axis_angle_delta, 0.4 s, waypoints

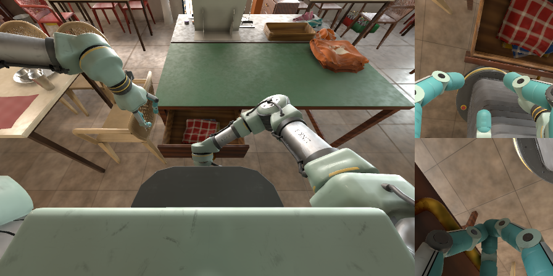R 368 21 683, 18 0 -98, -52 85 -9, 0, tips 0 -2 144, 8 3 147, -1 8 145. L 441 228 985, 14 -9 -99, 67 -73 16, 50, tips 0 33 147, 28 -17 146, -29 -17 147. Base. Head 0 58. Camera 92 2 1389, 53 0 -85, 0 -100 0

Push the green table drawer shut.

right position: 4.6 0.1 0.0; rotation: -0.03 -1.00 -0.02 4.1; gripper: 4.7; thumb: 0.0 2.7 -2.0; index: -3.9 -2.1 -3.7; middle: 2.9 -2.4 -3.3
left position: 0.1 0.0 0.0; rotation: -0.36 0.91 0.20 0.1; gripper: 5.1; thumb: 0.0 0.0 0.0; index: 0.0 0.0 0.0; middle: 0.0 0.0 0.0
base: 0.0 0.0 0.0
head: -0.2 -0.1
